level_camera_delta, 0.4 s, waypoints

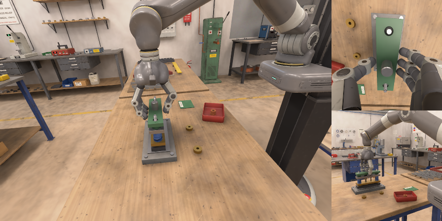R -56 263 495, -1 100 0, -100 -1 -7, 55, tips 0 -40 176, 30 38 178, 0 38 178, -30 38 178. Camera 1261, -3 48 88, 100 7 0

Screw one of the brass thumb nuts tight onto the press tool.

R500501500500500500509t500494500i500504500m500504500r500505500
